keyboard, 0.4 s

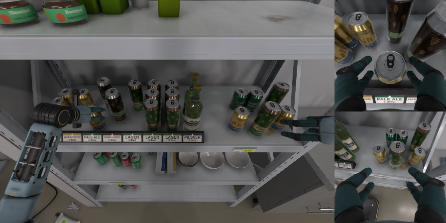R 402 348 282, -9 71 70, 99 0 14, 75, tips 19 -46 131, 19 46 131, -19 46 131, -19 -45 131. L -329 463 445, 1 71 70, 100 0 0, 76, tips 18 46 131, 19 -46 131, -19 -46 131, -19 46 131. Base. Head 0 45. Camera 556, 0 71 71, 100 0 0

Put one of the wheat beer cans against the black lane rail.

L> x12 thumb 0 -9 0 index 0 8 0 middle 0 8 0 ring 0 -9 0
